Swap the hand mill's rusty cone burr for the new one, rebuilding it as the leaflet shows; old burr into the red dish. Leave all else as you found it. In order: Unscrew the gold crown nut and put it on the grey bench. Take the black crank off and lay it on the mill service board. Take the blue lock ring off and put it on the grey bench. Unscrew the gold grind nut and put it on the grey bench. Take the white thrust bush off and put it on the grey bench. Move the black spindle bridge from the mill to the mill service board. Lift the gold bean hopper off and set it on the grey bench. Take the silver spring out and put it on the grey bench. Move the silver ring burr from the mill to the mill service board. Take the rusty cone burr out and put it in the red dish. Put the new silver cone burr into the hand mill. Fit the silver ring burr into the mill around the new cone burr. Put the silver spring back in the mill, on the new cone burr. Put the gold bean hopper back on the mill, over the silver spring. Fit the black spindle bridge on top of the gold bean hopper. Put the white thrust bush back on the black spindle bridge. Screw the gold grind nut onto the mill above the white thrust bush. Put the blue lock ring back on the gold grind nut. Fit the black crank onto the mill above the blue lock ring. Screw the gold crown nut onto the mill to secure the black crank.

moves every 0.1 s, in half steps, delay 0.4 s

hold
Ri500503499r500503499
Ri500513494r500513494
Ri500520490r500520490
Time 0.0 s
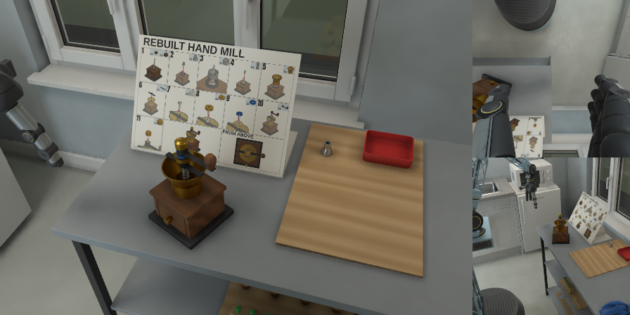C541 R391631412500600500406500535152t500408676i530590678m500590678r470590678e412496319

Ri500528483r500528483
Ri500522485r500522485
Ri500512491r500512491
Ri500506494r500506494
hold
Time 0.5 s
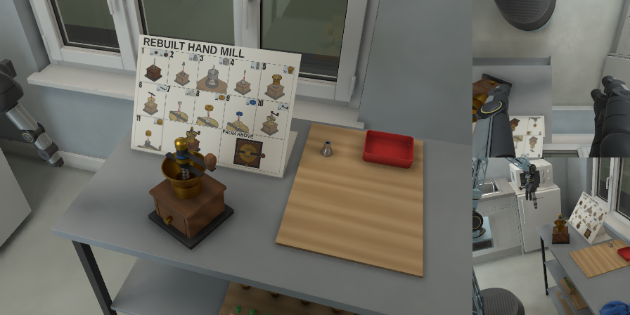C541 R391631412500600500406500535152t500408676i530605671m500590678r470605671e412496319

hold
R507498499500504500500t500504500m500497500
R517494502500510500500t500507500m500493500
R535488505500522500500t500510500m500490500
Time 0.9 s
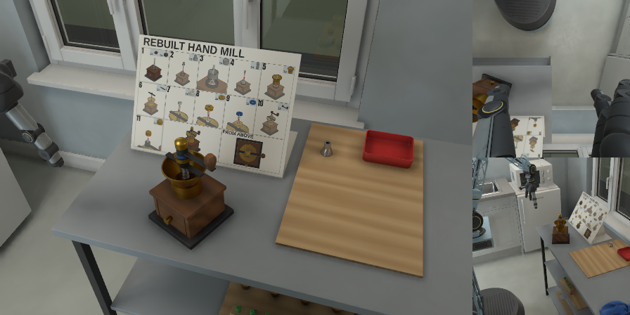C541 R391631412500600500406500535152t500407676i530622660m500590678r470622660e412496319

R555484506500534500500t500510500m500490500
R575478508500546500500t500510499m500490499
R589474509500556500500t500508499m500490499
R600470510500562500500t500507499m500489499
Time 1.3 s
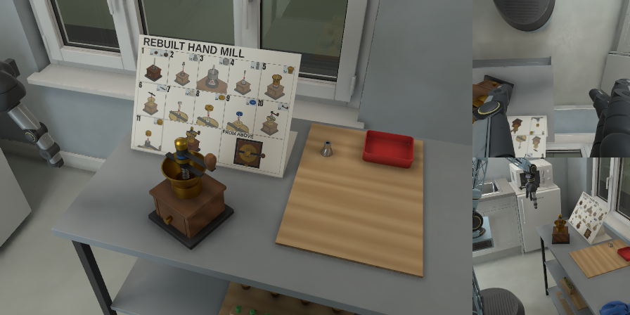C541 R393631412500600500408500539149t500413676i530619662m500585679r470619662e412496319

R603470511500564500500t500506500m500489500
R603468511500564500500t500507500m500489500
R603470511500564500500t500507500m500489500
R601470512500564500500t500508500m500489500
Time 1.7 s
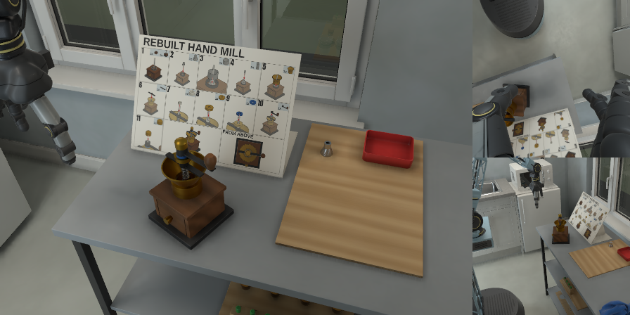C541 R408626414500600500427500568124t500424676i530619662m500571678r470619662e414495317

R601470512500564500500t500509500m500489500
R603470511499562498500t500509500m500488498
R603470511499562498500t500509500m500488493
R603468511500564500500t500509500m500488488
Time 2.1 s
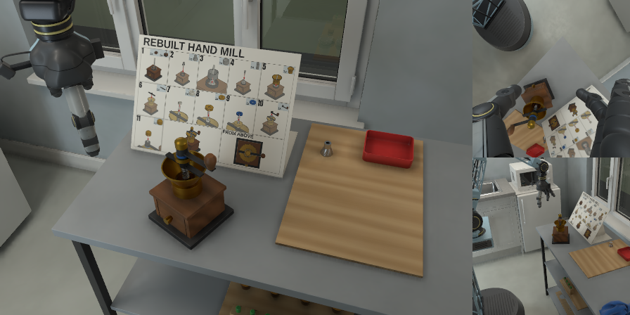C541 R429620416499600500464500593104t500431676i530619662m500558678r470619662e418494315

R600470510500564500500t500509500m500489485
R594472510502558499500t500509500m500490489
R583476509500552497500t500509496m500491494
R565480509499540498500t500511491m500490498
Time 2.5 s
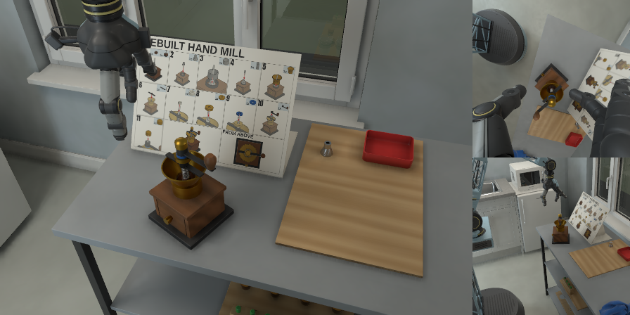C541 R449614418499600500507500600079t500440676i530619662m500543673r470619662e421495317

R546486506500528500500t500511486m500494499
R528498503500516500500t500511485m500496500
R512508498t500510489m500498500
R500512500t500509494
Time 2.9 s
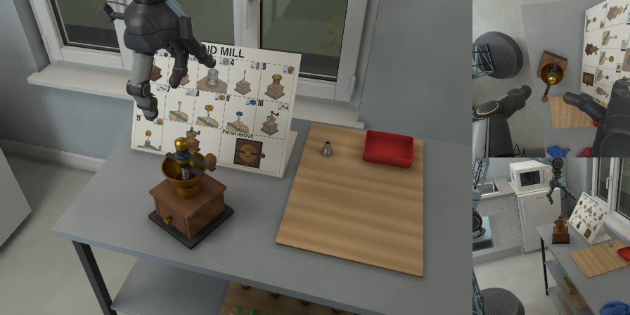C541 R467608420500600500546500589056t500451674i530619662m500530660r470619662e425497320

R498512501t500507499
R500506500502500499500t500506501
Rt500499501
Rt500499500i500504496m500496499r500504496
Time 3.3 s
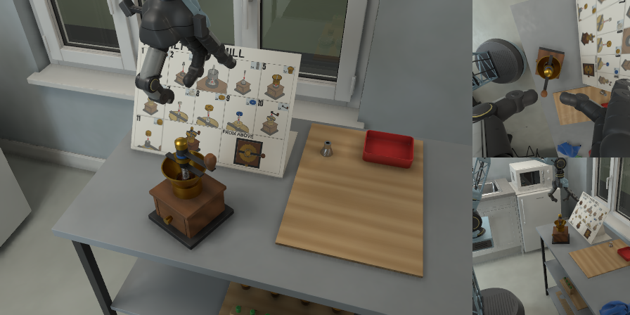C541 R472608420499600500554501584036t500466658i530619662m500525660r470619662e426498322

Rt500501500i500505495m500500501r500506495
Rm500498500r500505495
Rt500506499i500503497m500495498r500503498
Rt500503500m500501500r500504496
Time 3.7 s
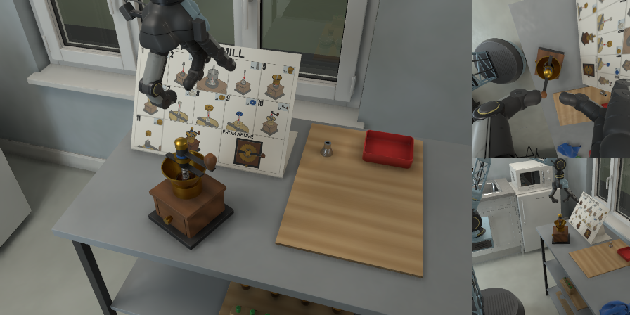C541 R472609421500600500555500584030t500470658i530619662m500524660r470619662e426498323

R500500500500502500500i500503497
R497504500500510500500i500504497m500504501r500503497
R495510497500522500500
R492518496500536500500
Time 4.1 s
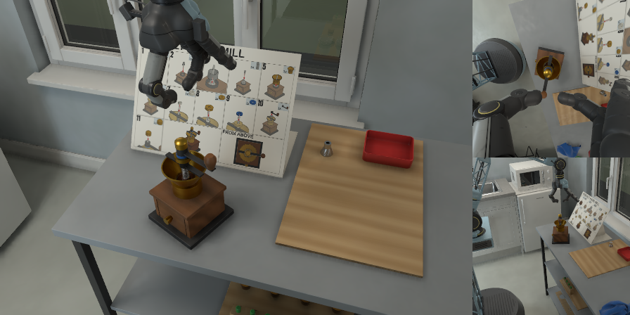C541 R472609421500600500554500584024t500473657i530618663m500520659r470621660e426498323

R491524495498552501500i500505496
R489534496498566501500i500505495
R492542496500578500500i500504496
R495546497500584500500
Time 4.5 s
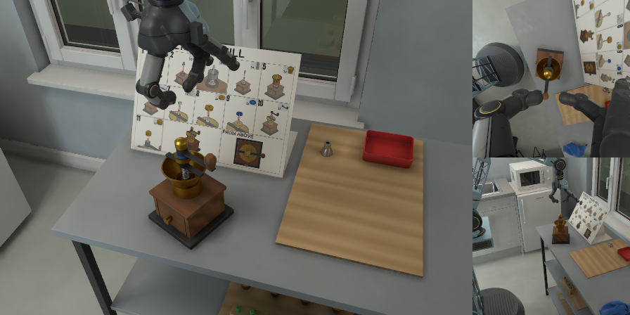C541 R472611420500600500563500578027t500474658i530619662m500524660r470625657e426498323

R496544495500582500500
R499538498500572500500e478510524
R497532500502562499500
R497524500502546499500
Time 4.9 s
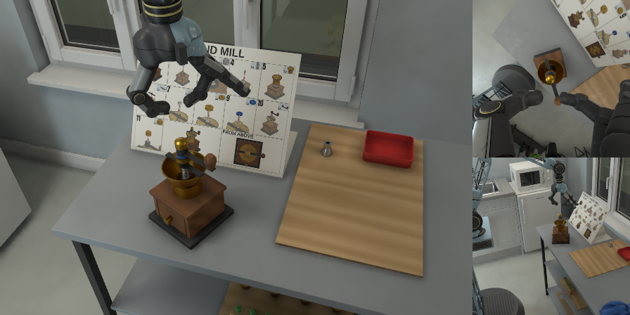C541 R470618420500600500592500540027t500474658i530624657m500524660r470625657e423499325

R500518500500530500500
R503516500500514500500
R500516500
R499512498
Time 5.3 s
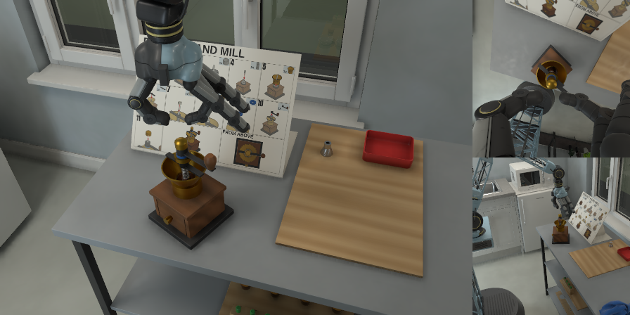C541 R469625419500600500600500492027t500474658i530625657m500524660r470625657e419501330

R499506498500500500500
R502504499
hold
hold
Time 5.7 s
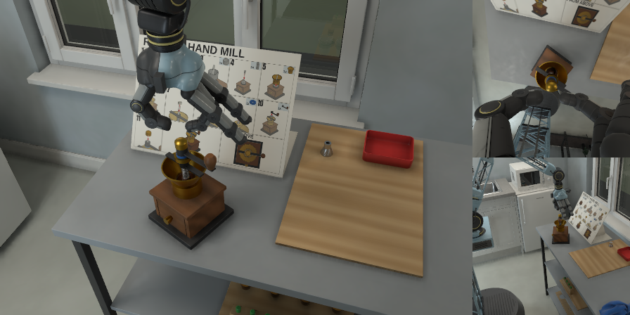C541 R469628419500600500598500483027t500474658i530625657m500524660r470625657e419502332

R500502500
R501510502
R503522500
R503530500
R502530499t500502500m500498500
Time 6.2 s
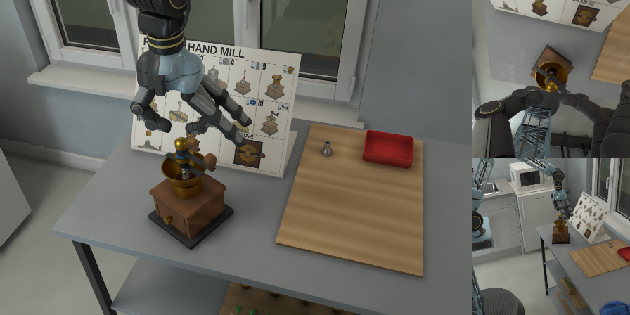C541 R469629419500600500598500482027t500474658i530625657m500524660r470625657e419502332

R500522500t500501500m500499500
R500514500t500502499i500498502m500496498r500498502
Rt500501500i500500501m500499500r500501500
Rt500500501
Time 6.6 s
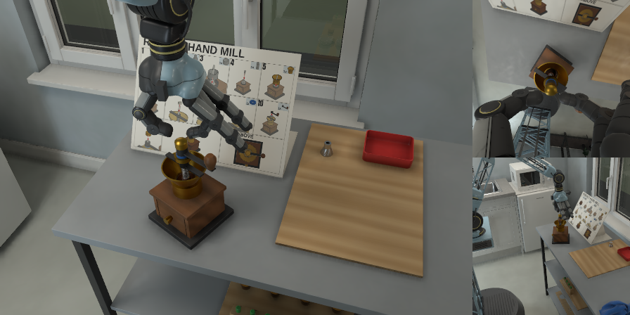C541 R470633419500600500598500483027t500474658i530625657m500524660r470625657e419503334

Rt500502499i500498502m500497499r500498502
Rt500501500i500499500m500499500r500499500
Rt500504500i500501499m500496501
Rt500504500m500496501
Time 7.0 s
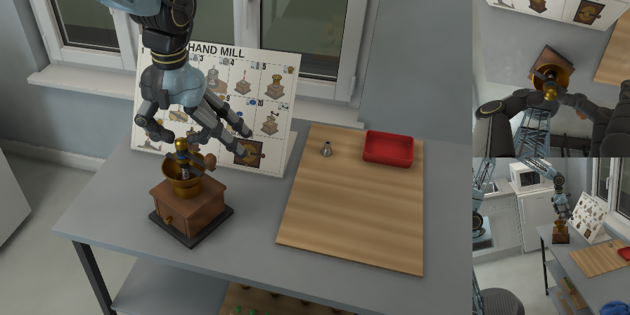C541 R470636419500600500598500483023t500475657i530624657m500521659r470624657e419504336

Rt500504500
Rt500499500m500499500
Rt500502498i500501499m500495497r500504497
Rt500504497i500497503m500492495r500499500
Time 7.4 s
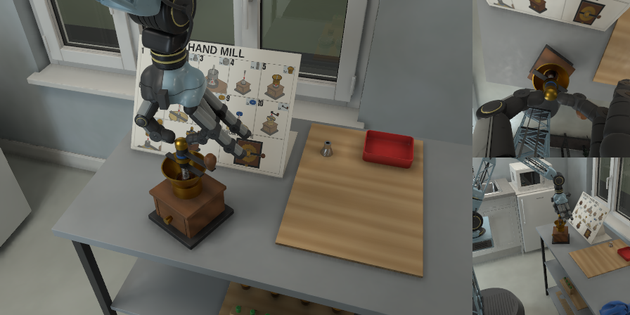C541 R470636419500600500598500483020t500477657i530621660m500520659r470621660e419504336

Rt500504498i500494505m500493497r500496503
Rt500505498i500492506m500492496r500493506
Rt500506498i500493506m500491496r500492506
Rt500506497i500492506m500490495r500492506
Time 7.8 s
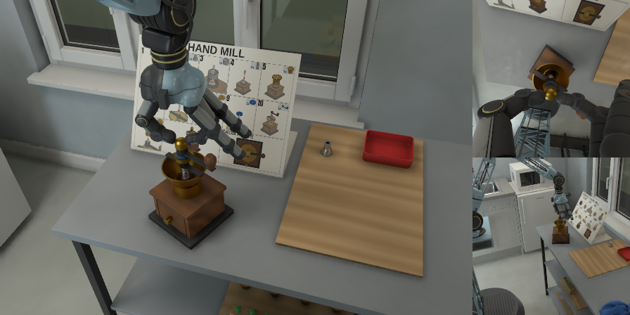C541 R470636419500600500598500483018t500477658i530622659m500518660r470621661e419504336

Ri500492505r500493505
Rt500506497i500494504r500493505
R500500500500494500500i500495503r500495503
R500500500500462500500i500494503r500498501
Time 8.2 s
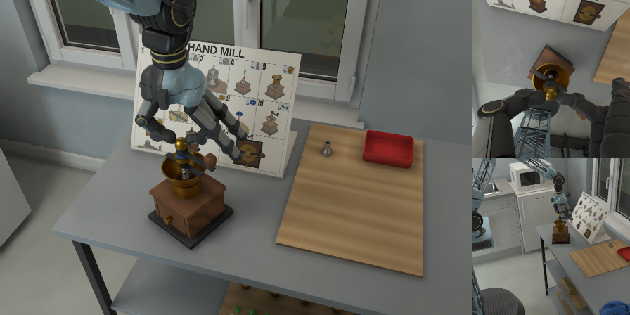C541 R470636419500600500598500482017t500478658i530614666m500518660r470613667e419504336

R500498500500426500500
R500498500500406500500i500495502r500498501
R500498500500402500500i500495502
R500498500500402500500i500495503r500497502
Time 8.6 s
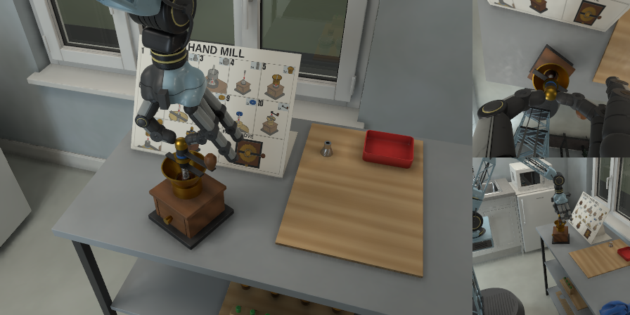C541 R470636419500600500599500486017t500478658i530606671m500518660r470605672e419504336

R500498500500404500500i500495502r500497501
R500498500500404500500
R499498498500404500500
R499498498500402500500r500496502
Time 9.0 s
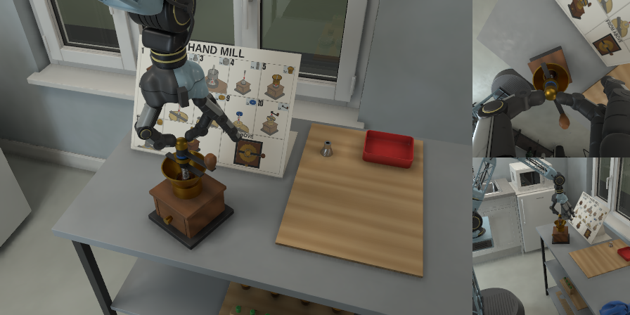C541 R470636419500600500588500548017t500478658i530599674m500518660r470604673e424503334

R499498498501402502500
R499498498501404502500m500489495r500495502
R499498498500404500500
R499498498500404500500
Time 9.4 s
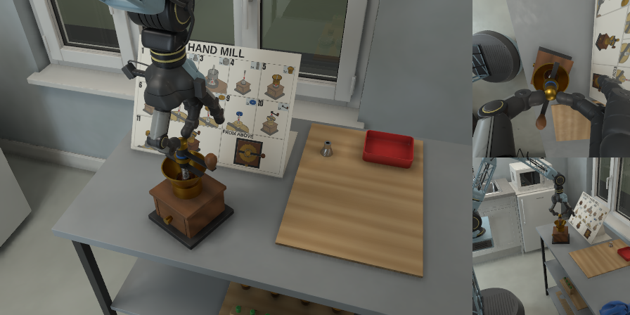C541 R469636419500600499539500592017t500478658i530595676m500519660r470601674e430503331

R500498497500402500500
R500498497500402500500
R500498497500404500500
R500500497500404500500
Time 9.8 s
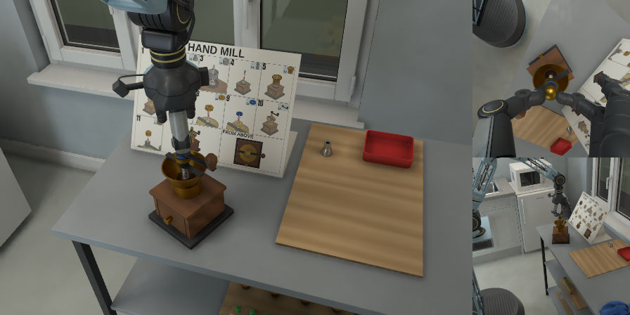C541 R469636420500600500472500596017t500478658i530595676m500519660r470595676e435503329

R500500497500404500500
R500500497500404500500
R500500497500404500500
R500500497500402500500
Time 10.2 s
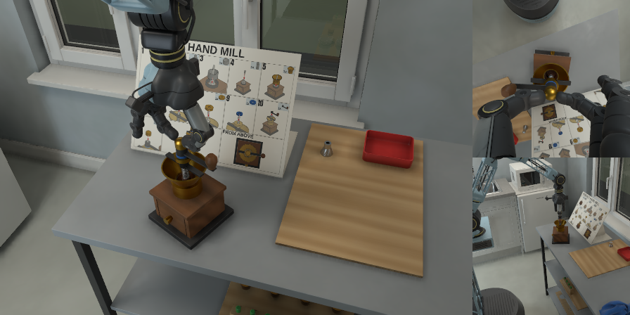C541 R469636419500600500418500557017t500478658i530595676m500519661r470595676e441503327

R502500499500402500500
R503500497500402500500
R503500497500404500500
R503500497500404500500e525506492
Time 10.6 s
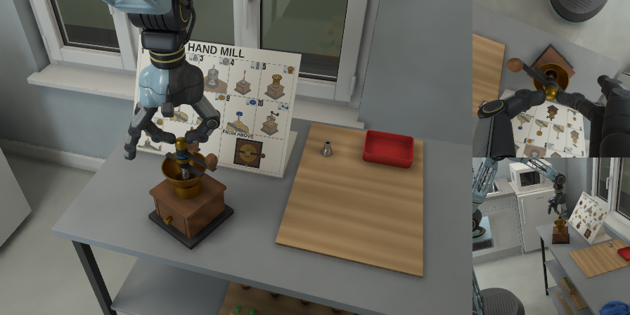C541 R469636419500600500400500493017t500478658i530595676m500518661r470595676e446503325

R502500499500404500500
R502498499500404500500m500490495r500499500
R502500499500436500500t500502499m500496498
R500500500500480500500t500500499m500501500r500501500
